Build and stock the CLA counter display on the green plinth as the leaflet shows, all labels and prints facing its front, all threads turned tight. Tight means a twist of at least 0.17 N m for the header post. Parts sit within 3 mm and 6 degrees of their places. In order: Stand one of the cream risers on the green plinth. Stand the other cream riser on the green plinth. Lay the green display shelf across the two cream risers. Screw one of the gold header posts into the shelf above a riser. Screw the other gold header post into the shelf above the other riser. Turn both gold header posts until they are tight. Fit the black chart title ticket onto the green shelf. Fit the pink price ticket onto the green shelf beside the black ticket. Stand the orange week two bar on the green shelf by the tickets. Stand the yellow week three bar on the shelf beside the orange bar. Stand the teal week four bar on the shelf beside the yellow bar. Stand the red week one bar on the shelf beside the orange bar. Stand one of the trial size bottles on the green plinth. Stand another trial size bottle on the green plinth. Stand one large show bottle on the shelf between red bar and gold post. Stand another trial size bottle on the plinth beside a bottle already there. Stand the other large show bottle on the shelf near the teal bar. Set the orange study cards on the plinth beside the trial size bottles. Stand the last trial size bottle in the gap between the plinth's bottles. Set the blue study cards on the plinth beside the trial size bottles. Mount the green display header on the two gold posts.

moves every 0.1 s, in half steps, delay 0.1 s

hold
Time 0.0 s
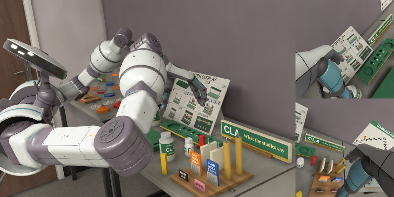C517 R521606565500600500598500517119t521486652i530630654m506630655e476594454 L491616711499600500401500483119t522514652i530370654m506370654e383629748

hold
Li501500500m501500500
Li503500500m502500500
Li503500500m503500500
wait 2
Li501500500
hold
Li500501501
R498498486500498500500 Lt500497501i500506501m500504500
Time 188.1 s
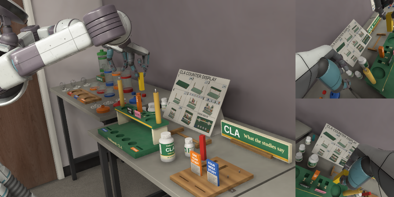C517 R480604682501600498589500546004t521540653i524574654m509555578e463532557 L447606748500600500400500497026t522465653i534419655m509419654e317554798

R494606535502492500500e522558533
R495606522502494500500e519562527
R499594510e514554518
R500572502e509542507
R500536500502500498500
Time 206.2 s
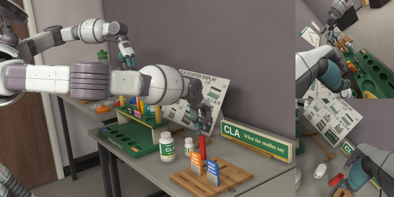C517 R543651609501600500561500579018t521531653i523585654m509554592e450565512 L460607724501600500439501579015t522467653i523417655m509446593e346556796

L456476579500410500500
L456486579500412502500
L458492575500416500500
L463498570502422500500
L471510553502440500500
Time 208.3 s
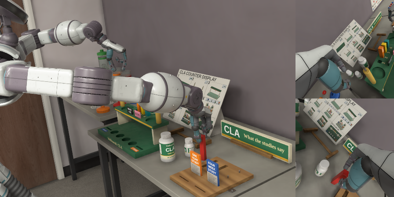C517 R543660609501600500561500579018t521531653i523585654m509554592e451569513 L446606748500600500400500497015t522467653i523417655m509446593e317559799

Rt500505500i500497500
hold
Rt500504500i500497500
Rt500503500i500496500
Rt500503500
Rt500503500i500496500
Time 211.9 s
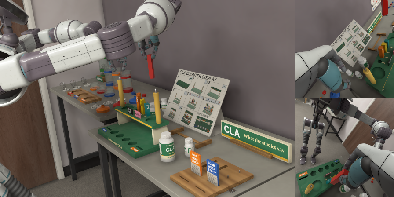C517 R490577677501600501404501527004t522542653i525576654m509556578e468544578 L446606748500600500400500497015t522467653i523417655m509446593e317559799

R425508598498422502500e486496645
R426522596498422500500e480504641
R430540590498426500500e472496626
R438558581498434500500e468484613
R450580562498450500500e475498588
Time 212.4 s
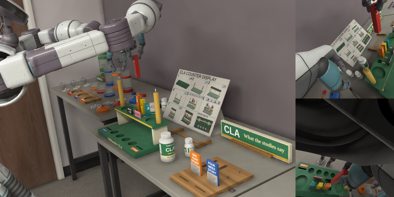C517 R472584700500600501407500463004t522542653i525576654m509556578e463542611 L446606748500600500400500497015t522467653i523417655m509446593e317559799

R464598544500464498500e485512559
R483614522500480500500e493520527
R497614506e503536510
R502614498e508550499
R500610498e508554497
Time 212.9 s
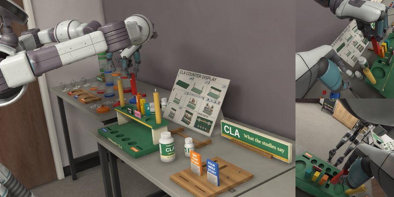C517 R468615706500600500415500447004t522542653i525576654m509556578e461550619 L447606748500600500400500497015t522467653i523417655m509446593e317559799

R500586502
R498562502
R498532500
hold
hold
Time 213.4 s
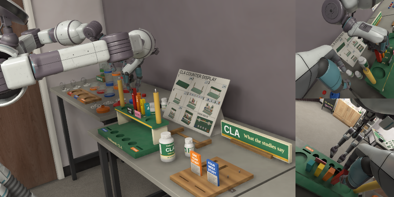C517 R468626706500600500415500447004t522542653i525576654m509556578e462558619 L446606748500600500400500497015t522467653i523417655m509446593e317559799

R500500500
hold
hold
hold
R502500502 L500500500
hold
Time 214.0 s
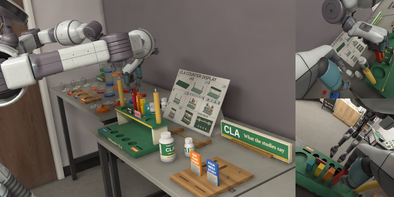C517 R468626706501600500415500448004t522542653i525576654m509556578e462558619 L446606748500600500400500497015t522467653i523417655m509446593e317559799

R500500500
hold
hold
R502502500502504502500
R502506500501508504500
R502510500
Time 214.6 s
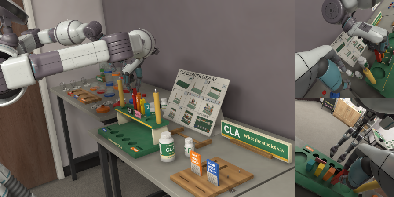C517 R468626706500600501414500449004t522542653i525576654m509556578e462559619 L446606748500600500400500497015t522467653i523417655m509446593e317559799

R500510500500502502500
R500510500
R500510500t505522493i503479493
R500508500
hold
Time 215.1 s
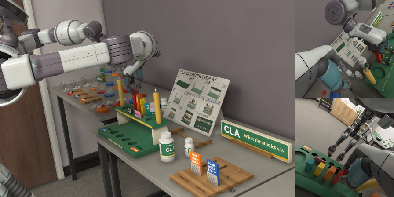C517 R468629707498600501413499451004t523542653i525576655m509556578e462561619 L446606748500600500400500497015t522467653i523417655m509446593e317559799

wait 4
R500498500
hold
hold
hold
R500506498e500496500
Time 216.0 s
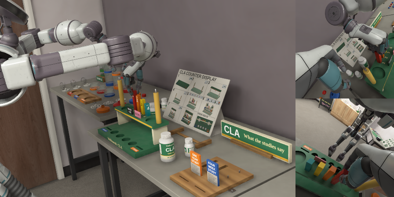C517 R468629706498600501413499451004t523542653i525576655m509556578e462561619 L446606748500600500400500497015t522467653i523417655m509446593e317559799

R502512498
hold
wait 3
R500502500t502511497i501489497
Rt500499500i500499500
Ri500501500
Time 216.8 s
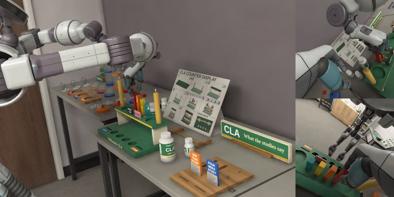C517 R469630706498600501413499451005t523541653i524577655m509556578e462561619 L446606748500600500400500497015t522467653i523417655m509446593e317559799

hold
R500500500t501500500i500501500
R500498500t500499500i500501500
R500496500t500495500i499504500m500500501
R500492500t499493500i499505500m500499506
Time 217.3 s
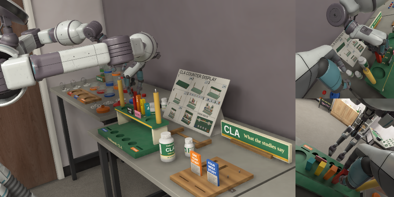C517 R469630706498600501413499451009t523538653i524580655m509556579e462561619 L446606748500600500400500497015t522467653i523417655m509446593e317559799

R500482500t499495500i499503500m500500507
R500470500t499498500m500500507
R500454500m499500507e498472500
R500446500m499499506e498466500
R500448500m500499505e498470500
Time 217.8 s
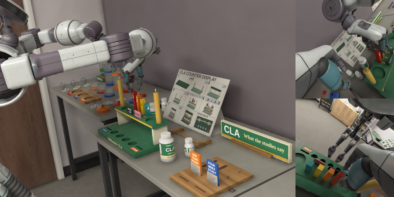C517 R469621706499600501413499451015t522534653i523583655m508555590e462555619 L447606748500600500400500497015t522467653i523417655m509446593e317559799

R498464500m500500502e498482498
R500478500m500500502
Rm500500501
hold
hold
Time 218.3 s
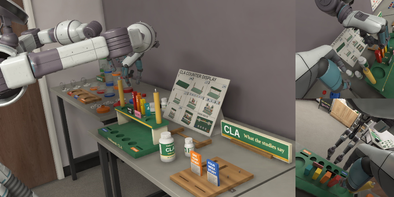C517 R469616706498600501413499451015t522534653i523583655m509554593e462553618 L447606748500600500400500497015t522467653i523417655m509446593e317559799

hold
B499497503
B499491509
B498483517
R500498496 B497477523
B496472529
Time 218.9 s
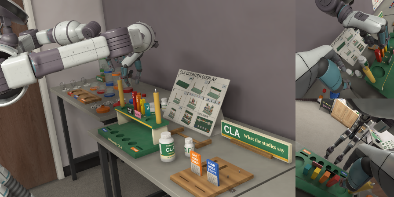C517 R467616707498600500415499448015t522534653i523583655m509554593e463553619 L443607748500600500400500494015t522467653i523417655m509446593e311559793

B496468533
B496465536
B495463537
B495463537
B496464535
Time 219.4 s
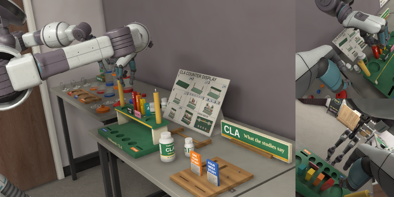C517 R459616707498600500422499438015t522534653i523583655m509554593e466553619 L430606745500600500402500482015t522467653i523417655m509446593e293559773

B496468533
B496472529
B497477524
B498483517
B499490511
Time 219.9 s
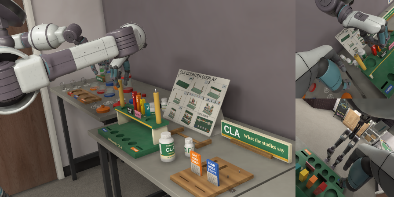C517 R452616706498600500429499430015t522534653i523583655m509554593e468553619 L420606740500600500404500472015t522467653i523417655m509446593e281559756

hold
hold
hold
hold
hold
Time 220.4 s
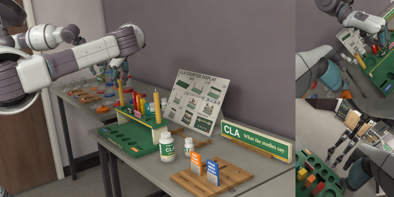C517 R451616706498600500429499429015t522534653i523583655m509554593e468553620 L419606741500600500404500471015t522467653i523417655m509446593e281559755

hold
Lt500501500i500499500
Lt500507502i500491502m499500508
Lt499523503i503477503m498491532
Lt500533501i507466501m497462553
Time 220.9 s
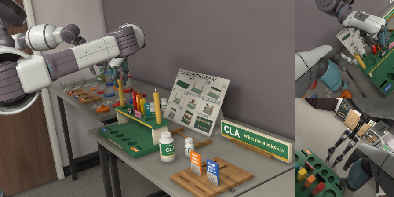C517 R451616706498600500429499429015t522534653i523583655m509554593e468553619 L419606740500600500404500471030t521476655i524406657m508445606e281559755

Lt501534498i506465497m499434549
Lt501526496i508477496m502442526
Lm503462506
Lm502483500
hold
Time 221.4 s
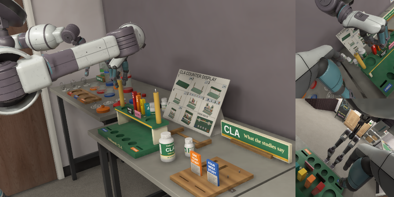C517 R451616706498600500429499429015t522534653i523583655m509554593e468553619 L419606740500600500404500471119t522513652i533371654m508374655e281559755

hold
R510496481500522500500 L500502500t500494502i500502501m500502500
R521492458500548500500e548494425 Lt500490502i500506501m500506500
R538486434500574500500e569488380 Lt500488501i500509501m500510500
R544484423502588500500e573482348 L502496496t499489500i500509500m500511500
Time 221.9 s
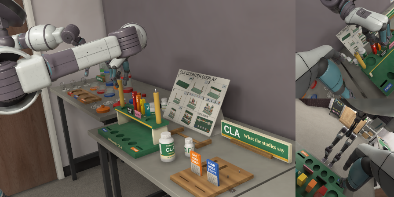C517 R454615701499600500416500446015t522534653i523583655m509554593e476552607 L419607741500600500404500471111t522506654i534376655m509374655e281559755

R547484415502596502500e570482329 Lt499491499i500509499m500511499
R545480415502596502500e557478318 L500494498t500491500i500510500m500510500
R545482417500598502500e543480318 L498498500t500491500i500510500m500510500
R545484417500598502500e527474316 L498496502t500490500i500510500m500511500
R545482417502598502500e511466318 L500494502t500490500i500510500m500511500
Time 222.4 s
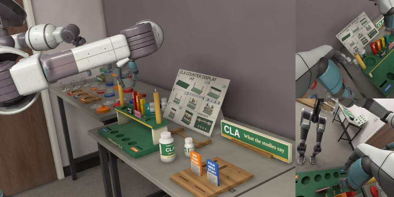C517 R466612681501600501403501526015t522534653i523583655m509554593e489545563 L419606740500600500404500471078t521490654i534392655m509391655e280559755

R545484417502598502500e495460326 Lt500491500i500511500m500511500
R545484417502598502500e480448334 Lt500491500i500511500m500511500
R543484417502596502500e466440349 L500502500t500492500i500506500m500505500
R540486422502590500500e458436368 Lt500498500i500505500m500505500
R537488428502584500500e453434393 Lt500498500i500504500
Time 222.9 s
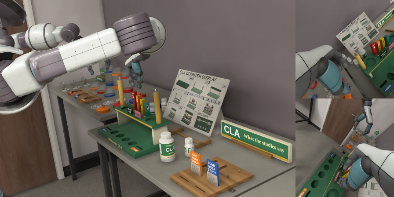C517 R477608660501600500456500590015t522534653i523583655m509554593e483532525 L419606740500600500404500471050t521477654i534406655m509406654e281559755

R534484438502578498500e448422417 Li500502500
R531488441500572500500e449424437 L500500500t501490498i500505499m500505499
R529492443500566500500e460456447 Lt500499500i500501500m501500500
R531490443500566498500e473494440 L510502501500504500500t500501500m501500500
R533494442500568498500e488534438 L526504503500510500500
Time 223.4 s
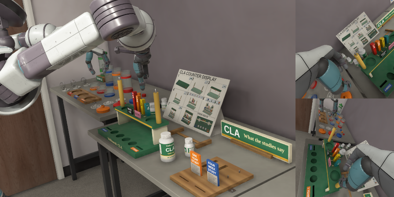C517 R486605644501600501519499598015t522534653i523583655m509554593e473519507 L419605740500600500404500471041t522472653i534411654m509411654e281558755

R535494442500568498500e495552441 L540506505500514500500t500501500i500499500
R533498448498562500500e502558454 L561514510500520500500
R528500457498554498500e506556468 L581524512500528500500
R517502474498534498500e506540485 L593536516500534500500
Re503516494 L597542518500536500500
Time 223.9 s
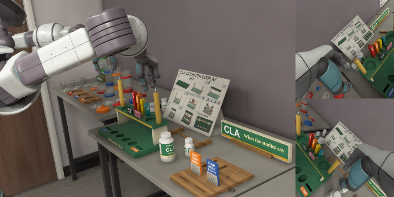C517 R493604631501600501567499575015t522534653i523583655m509554593e472532496 L433609742500600500401500489044t522474653i534410655m509410654e297556758

L593552516500536500500
R500502500 L589556513500534498500
L585562513500530498500
L579568512500528498500
L573578511500526498500e581534498
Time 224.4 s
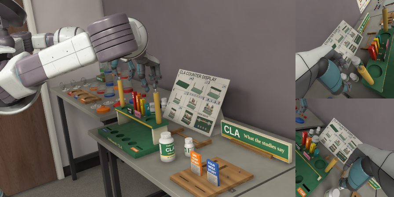C517 R493604630502600500568499573015t522534653i523583655m509554593e473533496 L456623746499600500402499519044t522474653i534410655m509410654e321560760

L567584510500524498500e581536494
L557590511502522498500e571542493
L547592508502518498500e560546491
L533598506500514498500e552550490
L526592503500508498500
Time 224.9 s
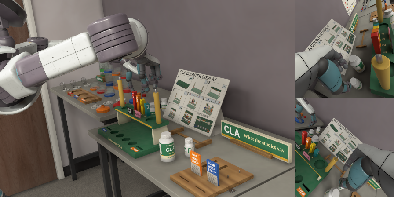C517 R493604630502600500568499573015t522534653i523583655m509554593e473533496 L472648748499600500408500539044t522474653i534410655m509410654e339571758

L514582504500504498500
L504568500
L502534500
L500512498502500500500
hold
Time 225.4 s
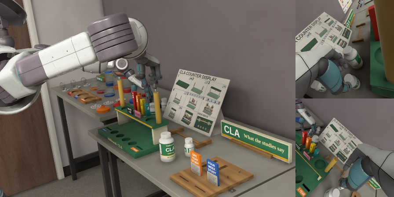C517 R493604630501600500568499573015t522534653i523583655m509554593e473533496 L474662748500600500409500540044t522474653i534410655m509410654e343579756

hold
hold
L500500502
R500500502
L500498504
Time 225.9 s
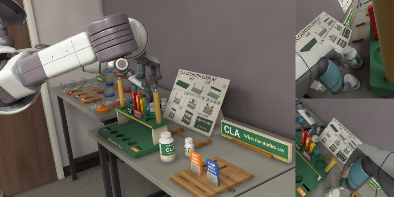C517 R493604630501600500568499573015t522534653i523583655m509554593e473533496 L474662748500600500409500540044t522474653i534410655m509410654e343579756

L500498502
hold
hold
L500518500
L500536500e506512499
L498544500e504516499
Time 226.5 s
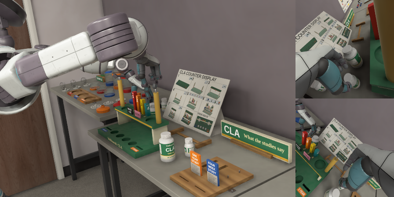C517 R493604630502600500568499573015t522534653i523583655m509554593e473533496 L474665749500600500409500540044t522474653i534410655m509410654e343580756

L500534500e502514498
L500518500e502508498
Le500504498
hold
R500502500
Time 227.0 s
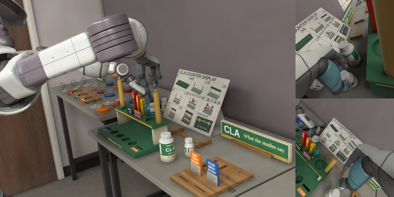C517 R493604630502600500568499573015t522534653i523583655m509554593e473533496 L474669749500600500409500540044t522474653i534410655m509410654e344582756

hold
L500500500
hold
L500498498
hold
hold
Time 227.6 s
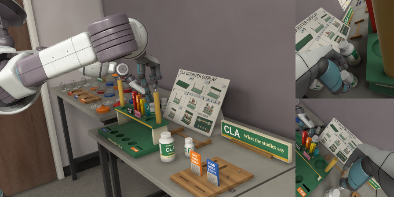C517 R493604630501600500568499573015t522534653i523583655m509554593e473533496 L474669748500600500409500540044t522474653i534410655m509410654e344582756

hold
Lt500498500i500502500m500501500
Lt500495500i500505500m500505500
hold
Lt500496500i500505500m500505500
Lt500496500i500505500m500505500
Li500505500m500505500
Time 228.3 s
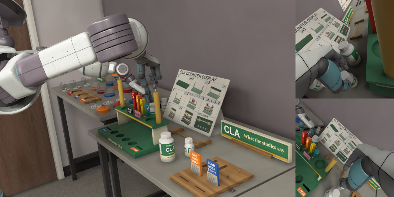C517 R493604630501600500568499573015t522534653i523583655m509554593e473533496 L474669748500600500409500540032t522469653i534417655m509417654e344582756

Lt500496500i500505500m500505500
Lt500501500i500505500m499500500
Li500505500
Li500505500m500499500
Lt500495499i500501499m500502499
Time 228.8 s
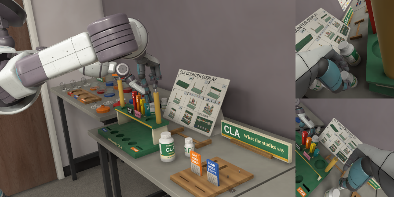C517 R493604630501600500568499573015t522534653i523583655m509554593e473533496 L474669748500600500409500540028t522469653i534424655m509418654e344582756

Lt501489498i499501499m500504499
L500496500i499501499m500504499
L500476500i499503499m500504499
L500450500t500491498i499505498m500505498
L500420500t500490498i499506498m500506498e489462507
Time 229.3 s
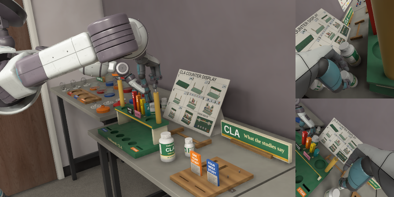C517 R493604630501600500568499573015t522534653i523583655m509554593e473533496 L474665749500600500409500540025t522466653i533423654m509419654e343580756

L498402498e489452507
L500390500t501488497e487448506
L498388498t501489497e489452505
L497390496t501488497m500506498e490454503
L495386491498502500500e488452502
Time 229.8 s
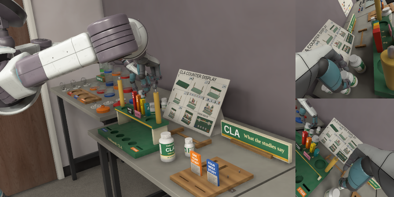C517 R493604630501600500568499573015t522534653i523583655m509554593e473533496 L474638748500600501409500540024t522466653i533423654m509420654e339568758

L490390487t501487497i499506499m499507498e486454502
L484392482t501489498i499505499m499506498e484456502
L481390475t501490498e484452500
L476394469t501488497i499506498
L471400458500502502500t501490497i500505498
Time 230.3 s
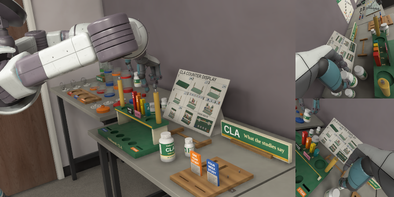C517 R493604630501600500568499573015t522534653i523583655m509554593e473532496 L470610743501600500409500541024t522466653i533423654m508420654e334556758

L464408451t501488497i500506498
L457418442t501486496m500507497e468464500
L450430433500502500500t501485496i499507498m500508497e458468501
L441450422500504500500e458478501
R498498500500502500500 L436472415498504502500e456484501
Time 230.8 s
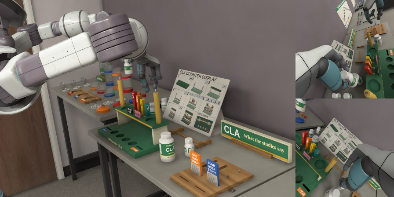C517 R493605630501600500568499573015t522534653i523583655m509554593e473533496 L458590727500600501410500543023t522465653i534424654m509420654e325548758

L436500415498504502500
L438528418
L443558426498504502500
L452572434e467524504
L459588444e475526503
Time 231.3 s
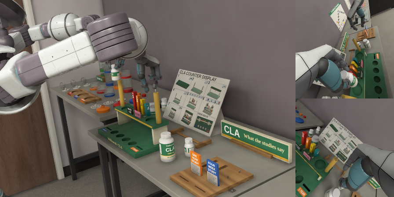C517 R493604630501600500569499573015t522534653i523583655m509554593e473532496 L442601706500600500411500545023t522465653i534424654m509420654e314551759

L465596453e479528503
L474602465500502500500e485532504
L479606473e498534502
L484610480t501488498i499505499m500507498e502536502
L490610487t501486497i498506498m500508497e504538502
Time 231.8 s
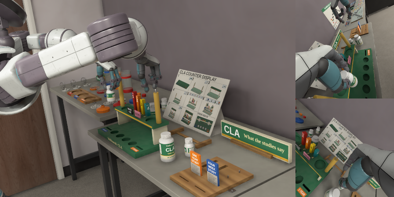C517 R493604630501600500569499573015t522534653i523583655m509554593e473533496 L436625698499600501411499546024t522466653i534424654m509420654e312559760

L495610491t501485496e510538501
L495612495t501485496i499507498e510540501
L498606498e514540500
L500600498e516536500
L500582500
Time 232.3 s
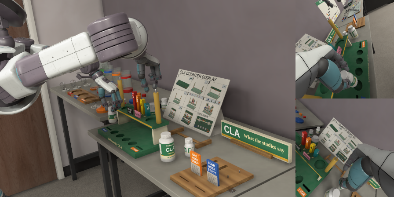C517 R493604630501600500569499573015t522534653i523583655m509554593e473533496 L435655697499600500411499546023t522465653i534424654m509420654e315568760

L500558500
L498530500
L498512500t500490498i499504499m500506498
L500500500500500500500
hold
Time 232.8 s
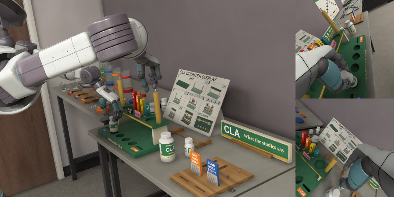C517 R493604630501600500569499573015t522534653i523583655m509554593e473533496 L435660697499600500411499546024t522466653i534424654m509420654e316572760

hold
L500504502500504498500
L500506502
R500500500 L500508502500504498500
L500508502
L500512500
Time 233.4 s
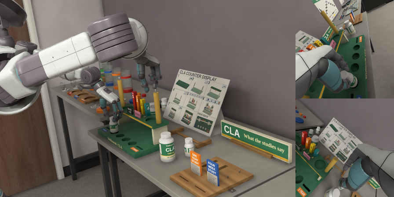C517 R493604630501600500569499573015t522534653i523583655m509554593e473533496 L435662697501600500413500548024t522466653i534424654m509420654e316572760

L500512500
hold
L500502500
hold
hold
L500512500
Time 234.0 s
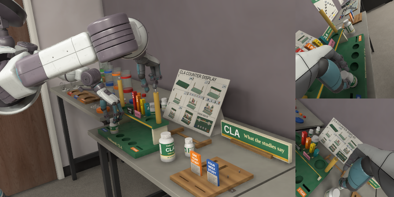C517 R493604630501600500569499573015t522534653i523583655m509554593e473533496 L435663697501600500413500549024t522466653i534424654m509420654e317573760

L500520500
L498518500
L500506500
Lt501489497
Lt501487497i499505498m500507497
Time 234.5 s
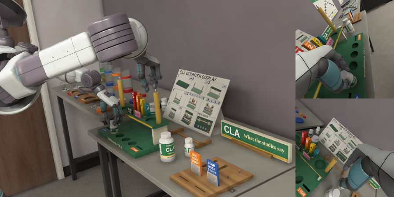C517 R493604630501600500569499573015t522534653i523583655m509554593e473533496 L435666697501600500413500549024t522466653i534423654m509420654e317574760

Lt501490498i499504499m500506498
Lt500497500i500501500m500502500
L500504500t500501500i500499500m500499500
L500502500
Lt500501500i500499500m500499500
Lt500501500i500499500m500499500
L500498500t500503500i500497500m500497500
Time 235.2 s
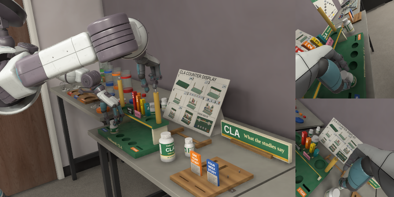C517 R493604630501600500569499573015t522534653i523583655m509554593e473533496 L435666697501600500413500549028t522468653i534422654m509418654e317575760

L500496500t500507500i500490500m500492500
L500492500t500507500i500489500m500492500
L500476500t500504500m500495500
L500452500t500501500e494474501
L502422502e490462501
